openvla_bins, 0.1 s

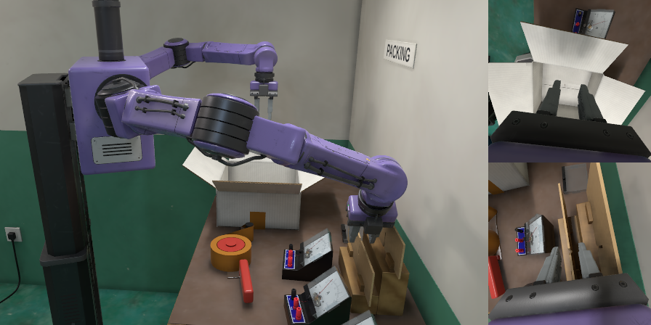R 272 168 928, 3 66 75, 100 3 -7, 34. L 69 -165 1434, -1 96 29, 100 4 -8, 34. Base. Camera 601, 1 -95 -32

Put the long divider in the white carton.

128 132 129 128 128 128 92 128 128 128 128 128 128 93 128 128 128
